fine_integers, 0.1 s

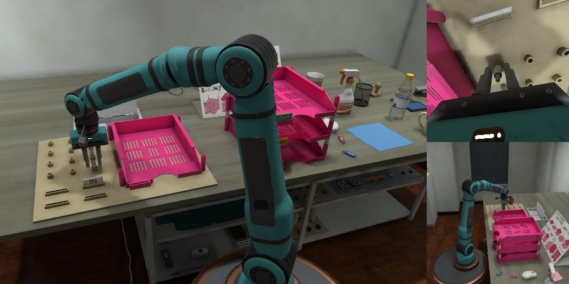R 561 395 42, 0 0 -100, 12 99 0, 28. Camera -483 514 734, 75 -41 -52, -46 -89 4
56121,39545,4171,-1888,-31327,46,2769

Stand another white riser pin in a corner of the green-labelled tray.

56116,39593,4134,-1889,-31335,37,0
